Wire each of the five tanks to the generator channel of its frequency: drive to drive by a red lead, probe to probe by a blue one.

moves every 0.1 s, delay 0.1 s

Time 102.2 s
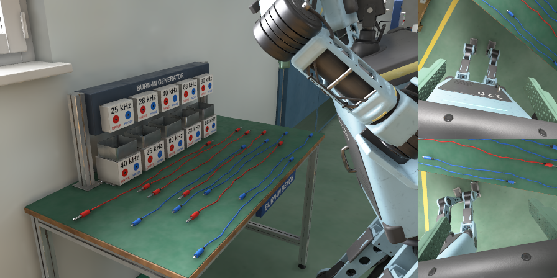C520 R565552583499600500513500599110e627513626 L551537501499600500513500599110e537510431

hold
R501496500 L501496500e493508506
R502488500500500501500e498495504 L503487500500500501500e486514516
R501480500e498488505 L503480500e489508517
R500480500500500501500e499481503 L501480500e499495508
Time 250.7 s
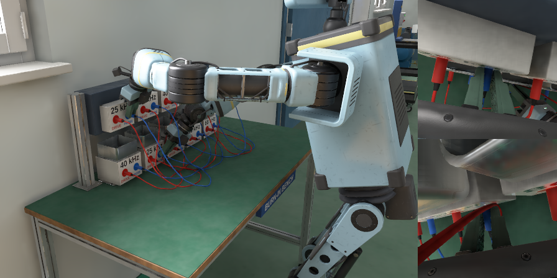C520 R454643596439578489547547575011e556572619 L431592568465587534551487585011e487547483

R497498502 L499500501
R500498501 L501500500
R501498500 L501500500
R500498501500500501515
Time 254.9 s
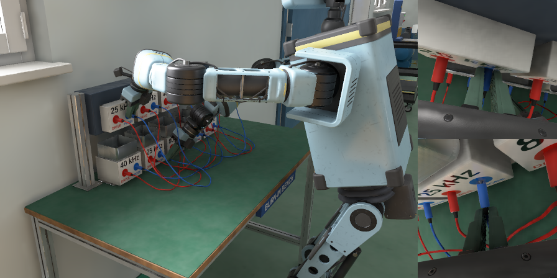C520 R460645591438578488546548575006e557568625 L431592568462585536551486585011e487547481

hold
R487496514
R485495515
R484495517
R483494518
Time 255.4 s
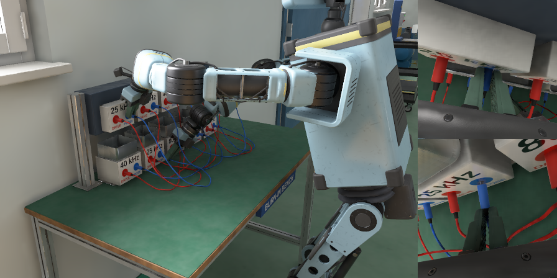C520 R460645591439578487546548575006e557568625 L431592568462585536551486585011e487547481

R483494519
hold
hold
R482494520
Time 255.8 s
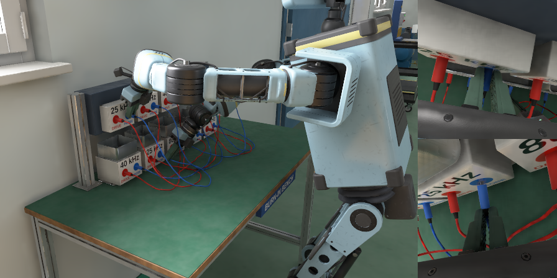C520 R460645591440579486546548575006e557569624 L431592568462585536551486585011e487547481

R481493521
R480492523
R480492524
hold
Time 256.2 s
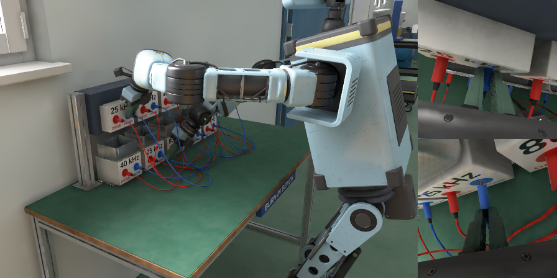C520 R460645591440579486545548575006e557569624 L431592568462585536551486585011e487547481

hold
R479491526
R478490527
R477490529
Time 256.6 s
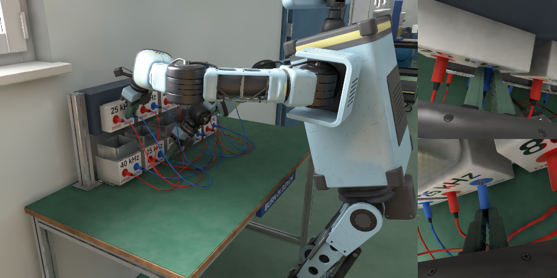C520 R460645591441579485545548575006e557569625 L431592568462585536551486585011e487547481

R476490529
hold
hold
hold
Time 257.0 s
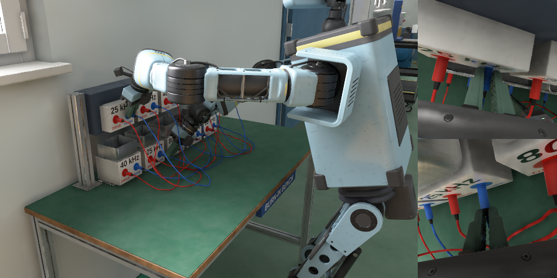C520 R460644593441580485545548575006e557569625 L431592568462585536550486585011e487546481

R480494521
R484495517
R490497512
R494499507
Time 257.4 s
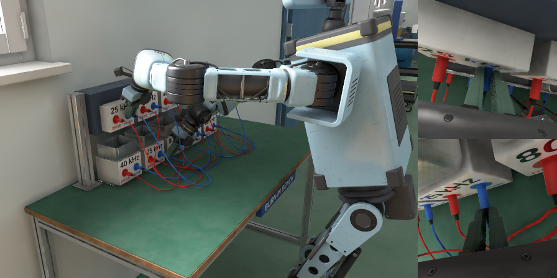C520 R460644593439578487545548575006e557567626 L431592568462585536551486585011e487546481

R498500503
R502501499
hold
hold
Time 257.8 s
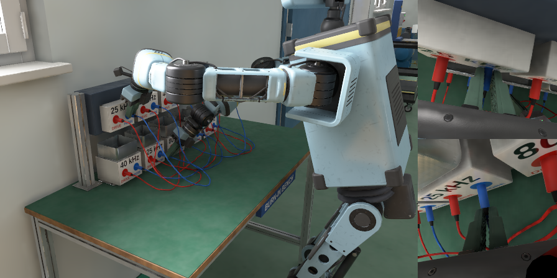C520 R460644593436576490545548575006e557566626 L431592568463586536551486585011e487546480

hold
R502500499500500499520 L501501500500500499515
hold
hold
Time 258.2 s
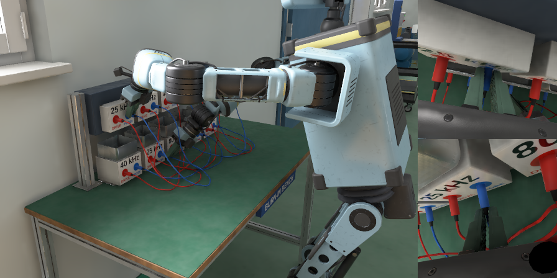C520 R460644592436576490545548575013e557567626 L431592568463586536550486585022e487547480

R500498500
hold
hold
hold
R501499500 L501498500
